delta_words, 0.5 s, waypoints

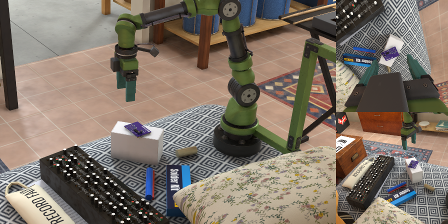R -93 820 1569, 0 100 0, -37 0 93, 81. Camera 1624, 2 49 87, 100 -5 0

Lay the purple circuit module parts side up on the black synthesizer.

R right 23 down 33 away 1 cw 34 close 5
